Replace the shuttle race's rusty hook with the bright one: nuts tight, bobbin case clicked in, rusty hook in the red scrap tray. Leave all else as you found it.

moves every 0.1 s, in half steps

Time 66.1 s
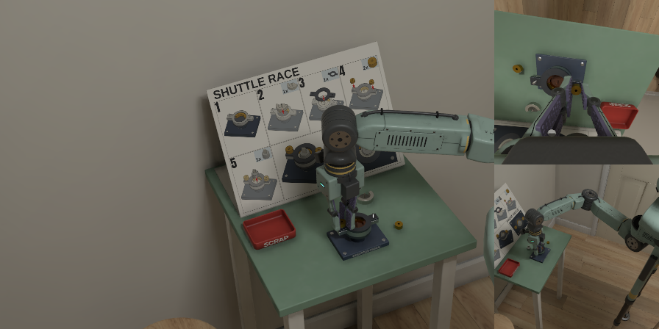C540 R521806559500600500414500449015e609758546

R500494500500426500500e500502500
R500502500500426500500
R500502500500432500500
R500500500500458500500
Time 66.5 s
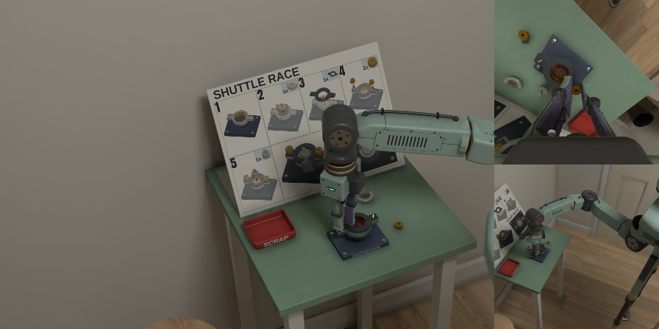C540 R521806559500600500451500413015e609760546

hold
hold
hold
R498488504500514500500e497488499
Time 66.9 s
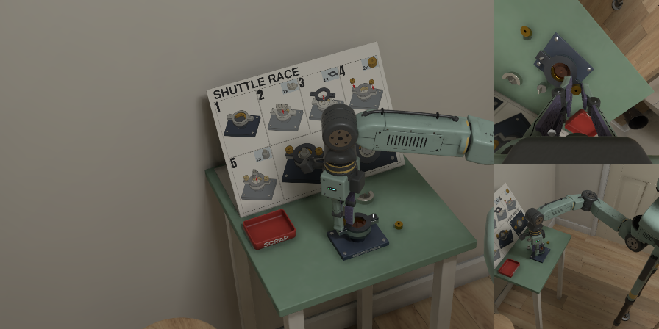C540 R520806559500600500452500412015e609760546

R492478509500530500500e492478498
R470482529500552500500
R449498548500570500500
R441526557500578500500
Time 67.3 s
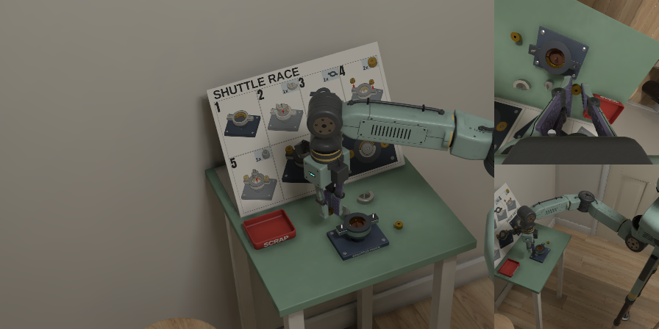C540 R513803566500600499420500441015e601757546

R444550555503580501500e435516496
R462566538503580501500e457520497
R484564516503574501500e488526500
R496554505501560502500e499528503
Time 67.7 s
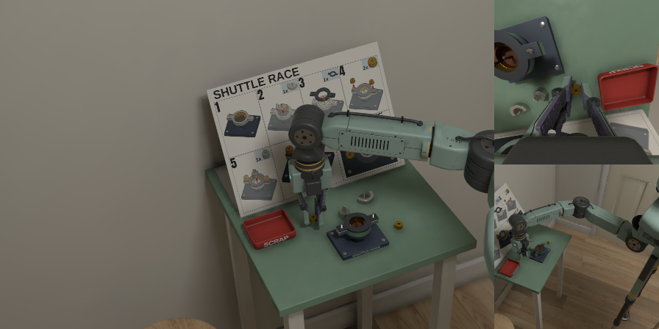C540 R506817573500600500400500494015e591762545

R499540503501538502500e505520501
R500526500500518500500
R502514499
R500504500
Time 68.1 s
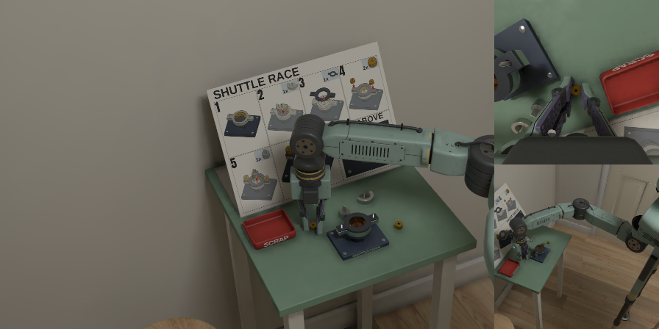C540 R506822573500600500400500507015e592765545

R500502500500500500510
R500500500500500500509
hold
hold
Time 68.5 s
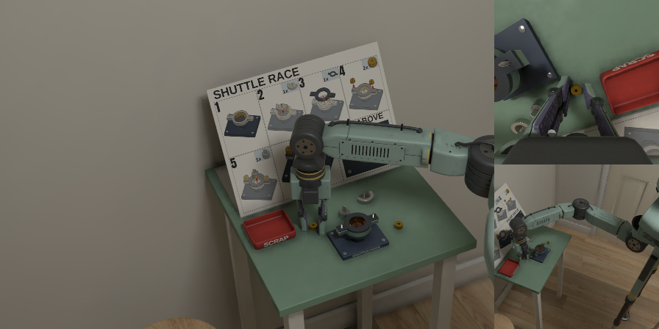C540 R506822573500600500400500507024e592765545

hold
hold
R500482500500514500540
R500460500500530500540
R505434497500552500540
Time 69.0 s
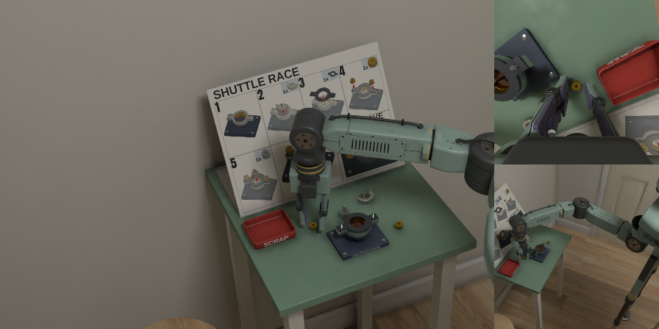C540 R506816573500600500403500522032e592763545

R512420493500572500537e511456498
R537426484500582500500e538456501
R560446472500584500500e562466504
R577474465500584500500e583484503
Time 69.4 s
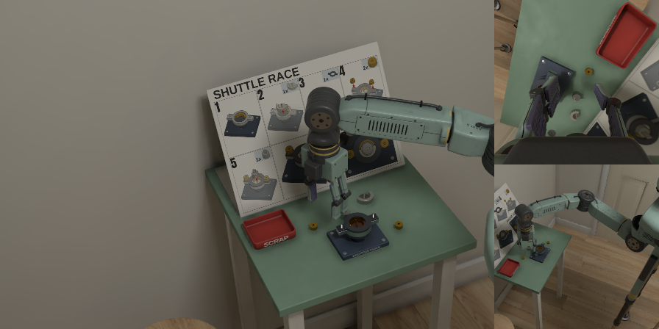C540 R516802568499600501434499575065e600755545

R584494461497578499500e588492500
R569510467497554499500
R551518476497534499500
R525526488497516499500
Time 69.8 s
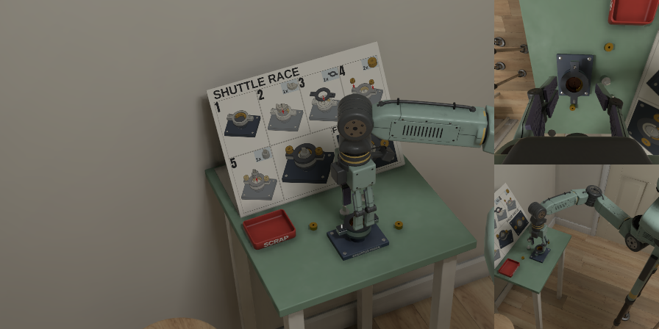C540 R529804562499600501465499594065e616755545

R509530495
R502526499
R500518500
hold
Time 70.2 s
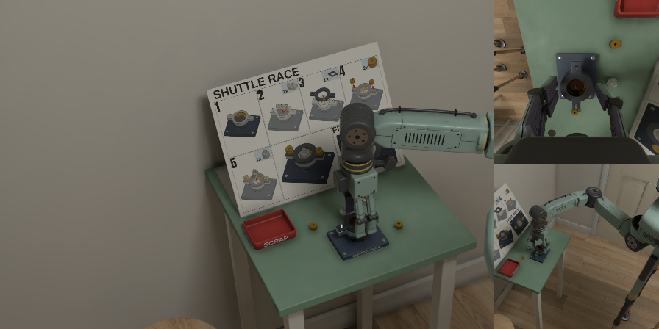C540 R529809562500600500466500594065e618758545

hold
hold
R500500500500500500479
hold
hold
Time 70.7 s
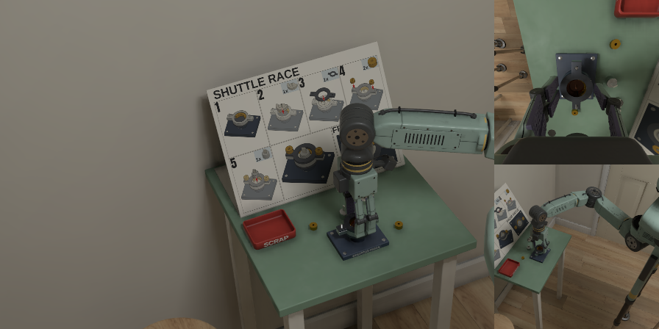C540 R529809562500600500466500594058e618758545

hold
hold
hold
hold
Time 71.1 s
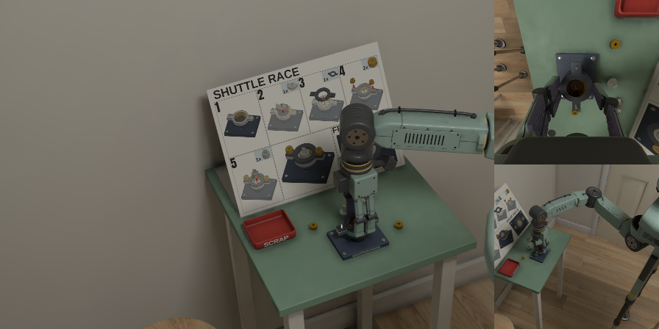C540 R529809562500600500466500594056e618758545

hold
R500494500
R500484500
R495472499
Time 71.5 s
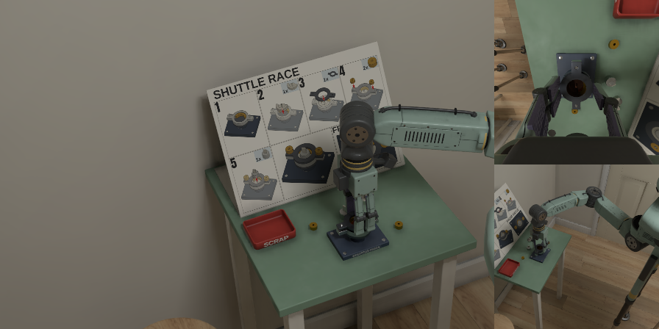C540 R529807562500600500466500594056e618757545

R484458493e483472498
R462460485e461470500
R433476476e438482501
R417500472e422496501
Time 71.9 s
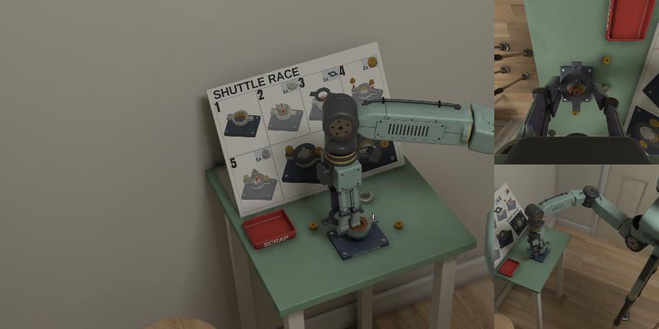C540 R518800558500600499466501594056e609752545

R413520469e421506499
R424540472e430520499
R441560478e451528498
R463566487
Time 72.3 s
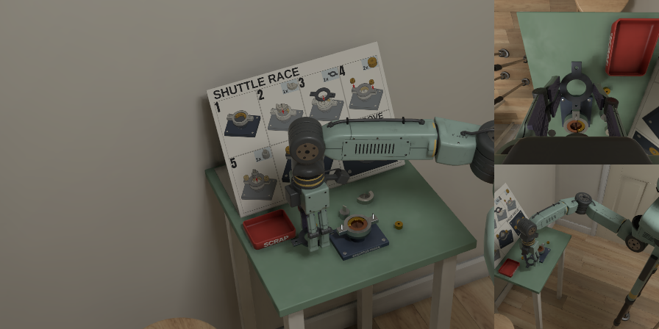C540 R503810553500600500466500594056e594756545

R483560494
R495546499
R499540498
R500526500
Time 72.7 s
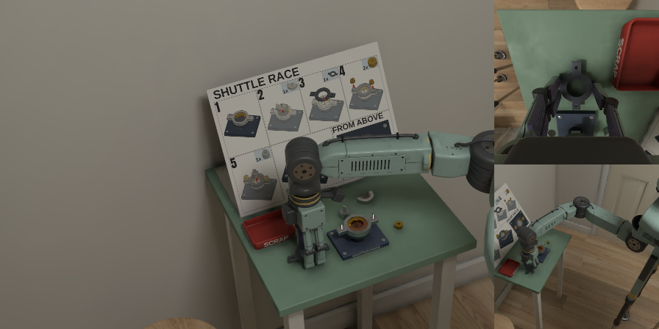C540 R502820552500600500466500594056e592762545

R500516500
R501508502
hold
R500500500500500500510
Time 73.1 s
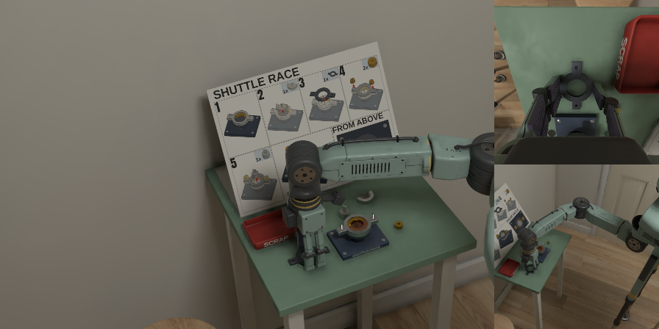C540 R502822552500600500466500594056e592763545

hold
hold
hold
hold
hold
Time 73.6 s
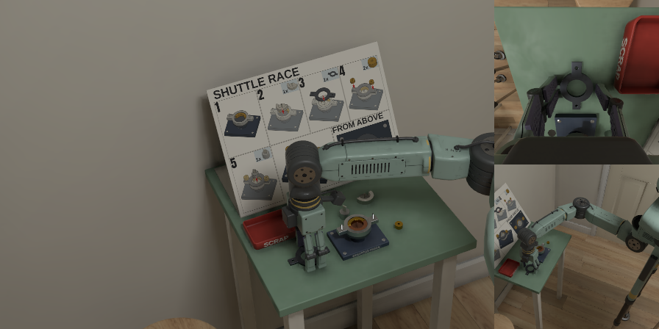C540 R502822552500600500466500594066e592763545

R502482499500500500460
R503462501500500500460e502476499
R512440505500500500460e511462498
R526428508500500500460e522458499
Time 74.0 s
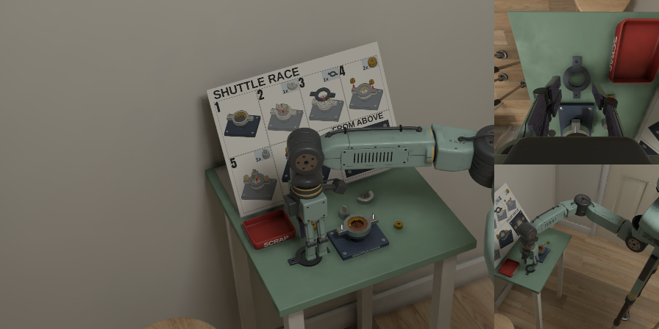C540 R504812553500600500466500594050e593759545

R548432516500500500460
R568444526500500500464
R581470529
R582488531e578494499
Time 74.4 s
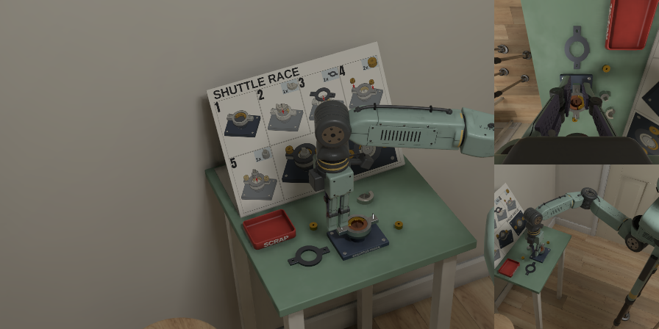C540 R519802558499600500466500594015e606754545

R569506525
R546518515
R521528509
R506530503
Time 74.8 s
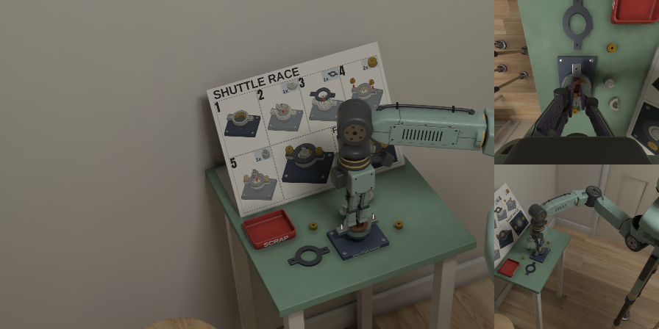C540 R528806561499600500466500594010e616756545

R500524500
R500516500
R500508500
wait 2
R500504500500500500490
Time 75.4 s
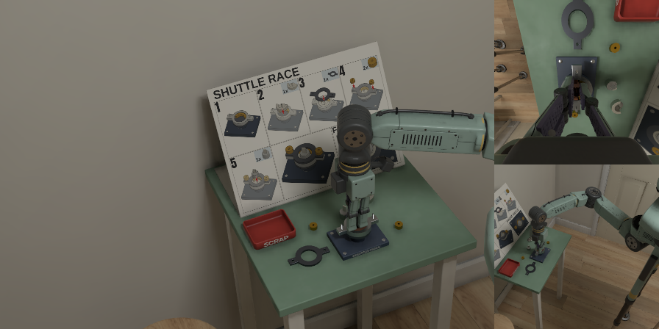C540 R528809561499600500466500594010e617758545

R500506500
hold
hold
hold
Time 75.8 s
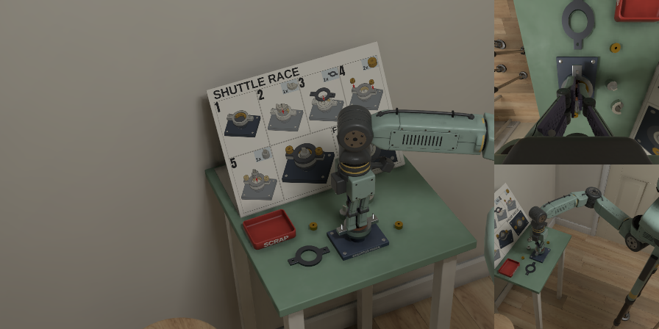C540 R528809561499600500466500594003e617758545

R498492501
R498478501
R497456502e492474498
R488442502e482464497
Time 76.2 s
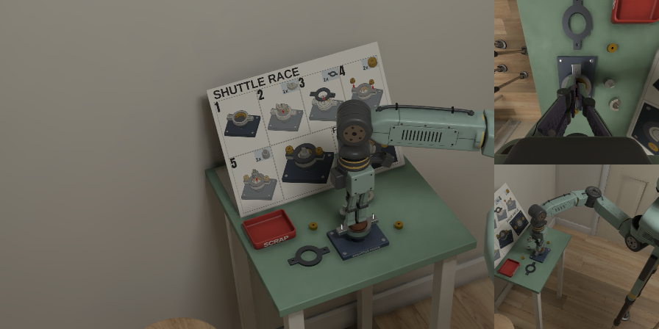C540 R527804562499600500466500594002e616755545

R461444508e455468498
R431458516e426478499
R411478521e406486496
R405498522e397496492
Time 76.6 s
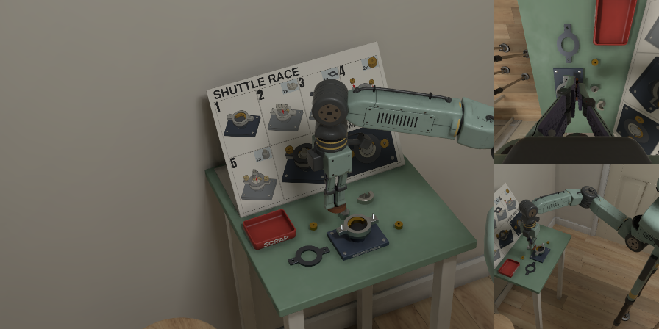C540 R514795565500600499466501594002e601750545

R403510523e394504487
R400516523e394508480
R404526521e393512474
R411536521e399518468
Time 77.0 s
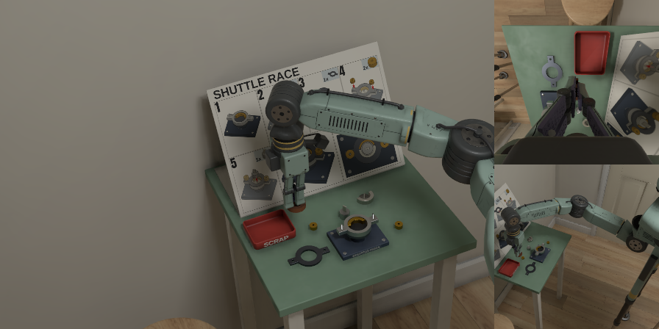C540 R493798569500600499466501594002e577751540

R425550518e415524468
R443558514
R467552510
R487538505
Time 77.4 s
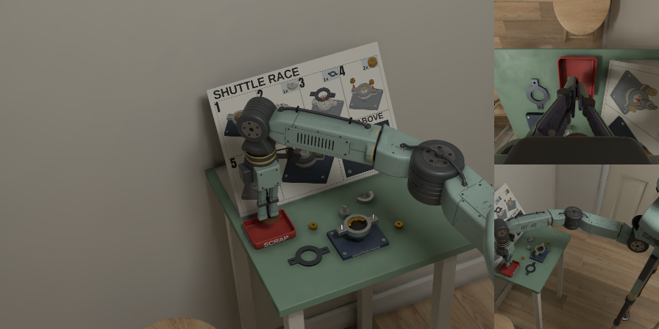C540 R481809572500600499466501594002e562757534

R498520504
R500506500
hold
hold
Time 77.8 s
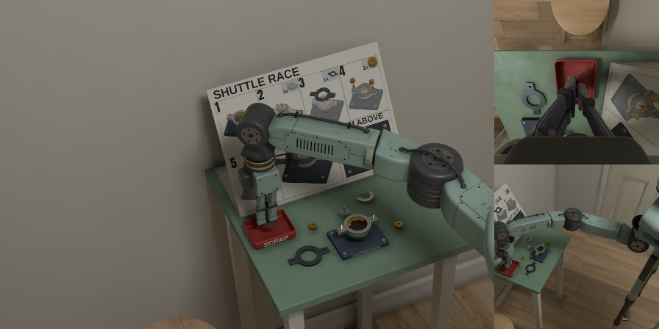C540 R480811572499600500466500594002e562758534

R501512502
R501522502
R500526500
R500524500
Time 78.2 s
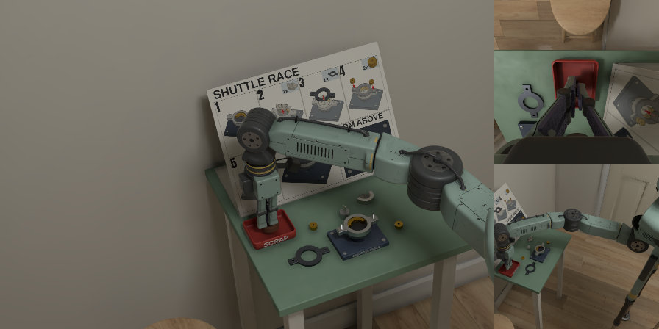C540 R480815573500600500466500594002e562760535

R500518500
R502512499
hold
R501502502499500498510
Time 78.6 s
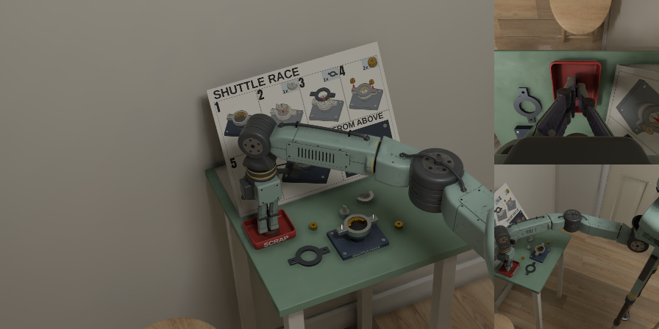C540 R480818573499600500466500594002e563762535

R500498500499500498504
hold
R500498500
hold
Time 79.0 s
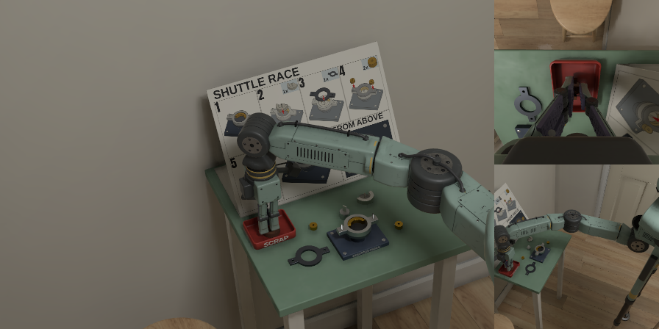C540 R481818573500600500466500594010e562762535

hold
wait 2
R505484501
R516468507500498500500
R545466518500496500500e549478521
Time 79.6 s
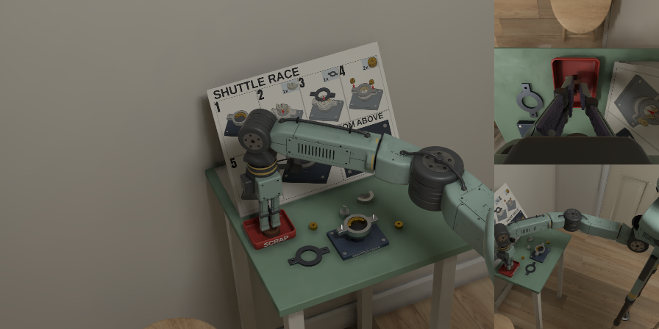C540 R482815573500600500465500594010e564760535

R575476531500494500500e579480533
R594486539500490500500
R595492538500488500500
R598496538500488500500
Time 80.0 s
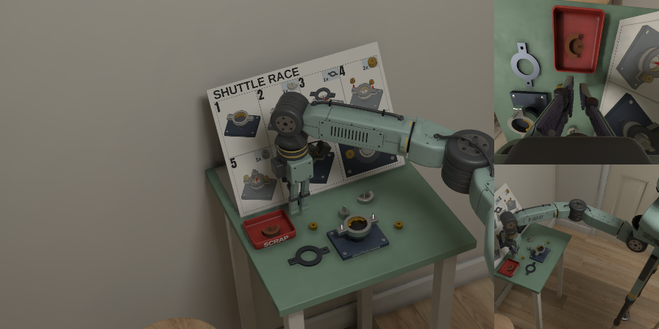C540 R500811581500600501459499591010e582758543

R598500538499488498500e586498517
R598502538499488498500e583496512
R596504539499488498500e580502507
R592506535497488499500e567502505
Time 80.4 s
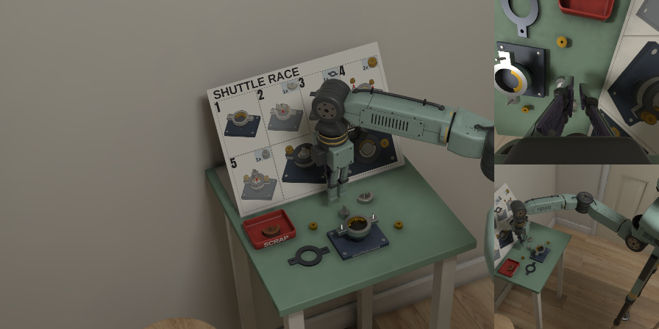C540 R522811589500600501451499587010e601758546

R581510532497490499500
R557512523500492500500
R533516513500494500500
R513510506
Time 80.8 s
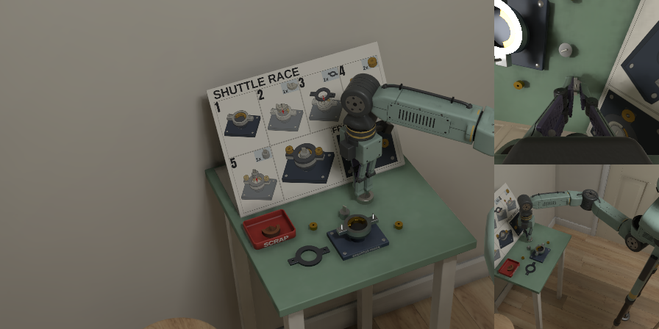C540 R535814594499600500445500583010e612760546

R504504502
hold
hold
R500512500
R500526500
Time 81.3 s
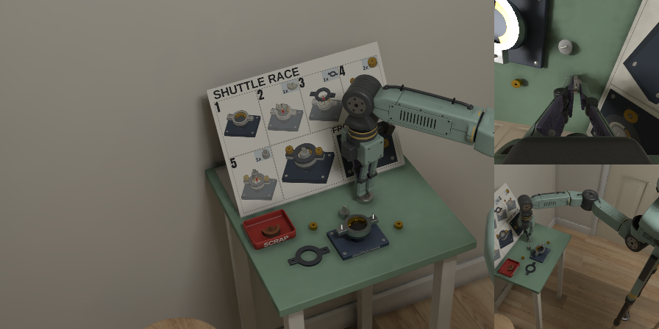C540 R535815594500600500445500583010e612761546

R500526500
R500520500
R502510499502500499500
hold
